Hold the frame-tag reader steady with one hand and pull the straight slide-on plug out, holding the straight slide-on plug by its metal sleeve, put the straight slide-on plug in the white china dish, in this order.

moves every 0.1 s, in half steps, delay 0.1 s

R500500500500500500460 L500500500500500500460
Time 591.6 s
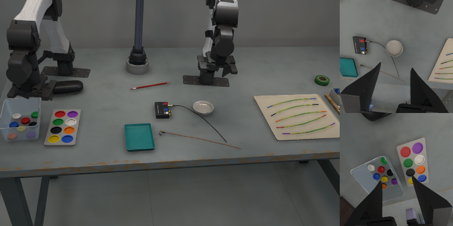C538 R405689503500600503600500500075 L552677535500600502600500499075

R512500504499498496460 L496502499497506503460
R530500508499496490460 L489506498494516506465
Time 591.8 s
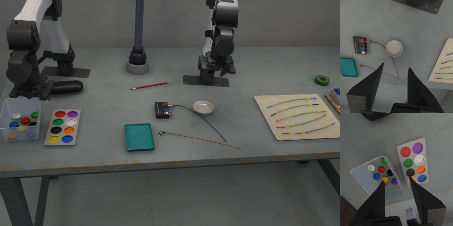C538 R407690503502600503600498500030 L551677535498600501600502497030

R555500517499494485460 L480510498491526510500
R576502524498492482500 L473514501487532511500
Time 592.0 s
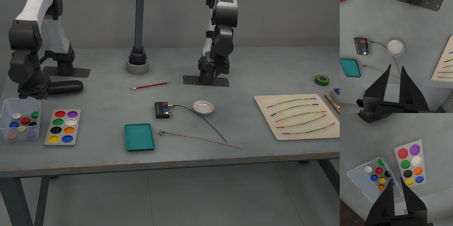C538 R413690505507600503600493503000 L549678535495600498599505487027

R591502530497492480500 L469518502486536513500
R595502530497492480500 L466522501484536514500
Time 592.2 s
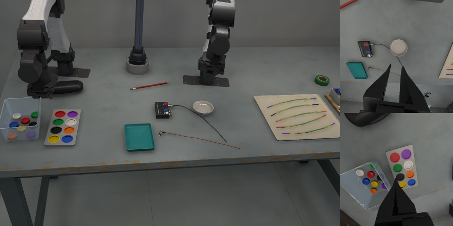C538 R419690507513599502599487505000 L547679535491599495597507478027

R595504528497492480500 L468524500484538514500
R593506529497492480500 L471524502486536513500
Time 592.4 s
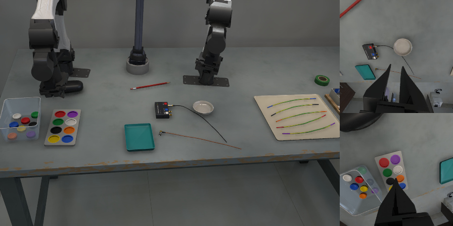C538 R431691510521598502597479509000 L543682535484598490592511462027

R591508530497492480500 L473524503486536513500
R593510529497492480500 L475528502486536513500
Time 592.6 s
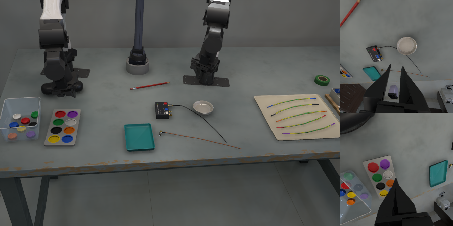C538 R438692513526597502596474511000 L542684535480597488588512454027

R592510527497492480500 L475528502486536513500
R592512527497492480500 L475528500486538513500
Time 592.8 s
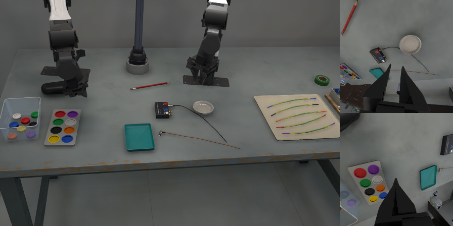C538 R449693516534594502593466514000 L539688535473595486579514440027

R593512531497492480500 L475528500484538514500
R590512534497492480500 L477530502484536514500
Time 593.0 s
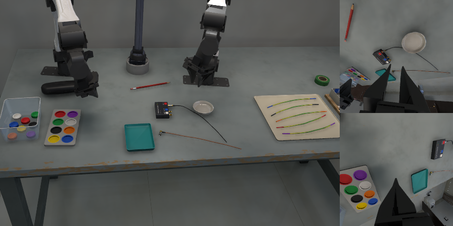C538 R458695519540592502590460517000 L536690535466593484570514430027

R588512535497492480500 L478530503486536513500
R592514534497490480500 L476530504486538513500
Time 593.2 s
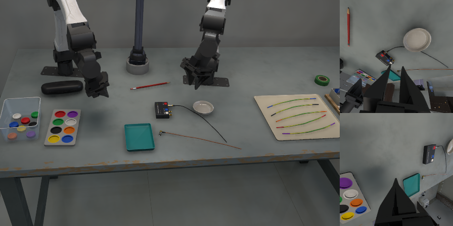C538 R464696521545589502587455519000 L535693535462591484563513423027

R593514531497490480500 L476528504486536513500
R593516529497492480500 L478528503484536514500
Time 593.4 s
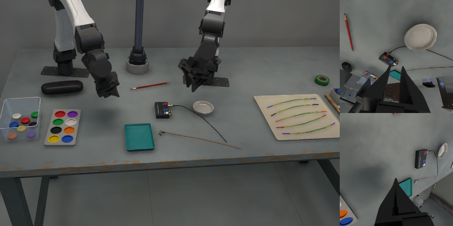C538 R476697525553585503582448524000 L532696535454588485550511414027

R592522527499492479500 L478528503484536514500
R590524528500492481500 L476528504486536513500
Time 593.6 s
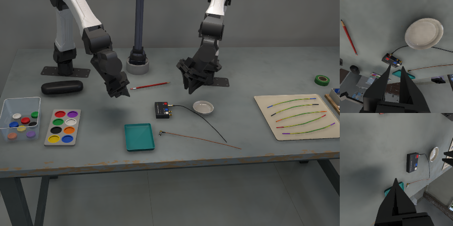C538 R485699527559581504578443526000 L530699536449585486538508408027

R586524527500492483500 L477526502486534513500
R581522527499492484500 L477524502488534513500
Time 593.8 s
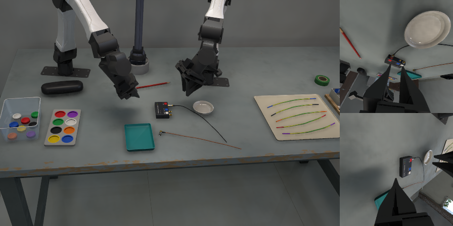C538 R491700529562578504574439528000 L528701536445582488530506405027

R567518521499492484500 L478522503489530510500
R552514516499492484500 L477520502490524508500
